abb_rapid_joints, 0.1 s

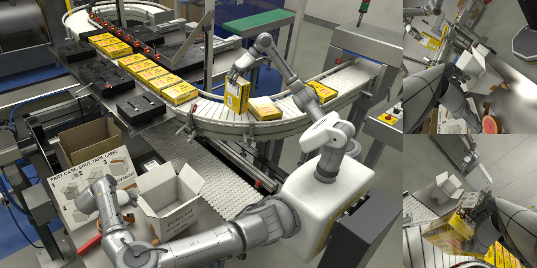R joints 77 48 -18 69 91 -103 -53, 746 -293 605, 26 -1 -97, 6 100 0, 51, tips 13 17 134, 25 84 135, 6 84 135, -11 84 132. L joints 40 94 -42 97 132 -62 -93, 568 501 360, 34 0 -94, 0 100 0, 104, tips 9 10 133, 25 -112 135, 6 -113 135, -11 -113 131. Torso joints 763. Base. Camera -224 735 1362, 61 -49 -62, -62 -78 1
T_ROB_R: MoveAbsJ [77.4,48.2,-17.6,69.2,91.1,-103.2,-53.4], vmax, fine, tool0;
T_ROB_R: g_MoveTo 51.0;
T_ROB_R: Set_thumb [13.0,16.7,134.1];
T_ROB_R: Set_index [24.6,83.8,135.4];
T_ROB_R: Set_middle [6.2,84.1,135.3];
T_ROB_R: Set_ring [-11.0,84.0,131.5];
T_ROB_L: MoveAbsJ [39.8,94.0,-41.6,96.8,131.8,-61.9,-92.7], vmax, fine, tool0;
T_ROB_L: g_MoveTo 103.7;
T_ROB_L: Set_thumb [8.8,9.9,133.1];
T_ROB_L: Set_index [24.9,-112.4,134.9];
T_ROB_L: Set_middle [6.5,-112.6,135.3];
T_ROB_L: Set_ring [-11.4,-113.2,131.3];
Set_torso [763.1];
Set_base [0.0,0.0,0.0];

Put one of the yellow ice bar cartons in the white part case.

T_ROB_R: MoveAbsJ [75.8,46.4,-17.4,79.1,91.6,-102.1,-44.5], vmax, fine, tool0;
T_ROB_R: g_MoveTo 36.1;
T_ROB_R: Set_thumb [16.5,54.9,123.2];
T_ROB_R: Set_index [22.9,61.7,130.4];
T_ROB_R: Set_middle [6.6,72.2,132.4];
T_ROB_R: Set_ring [-11.0,77.4,130.6];
T_ROB_L: MoveAbsJ [39.8,94.1,-41.6,96.8,131.9,-61.8,-92.8], vmax, fine, tool0;
T_ROB_L: Set_index [24.9,-112.5,134.8];
T_ROB_L: Set_middle [6.5,-112.5,135.3];
Set_base [0.1,0.0,0.0];
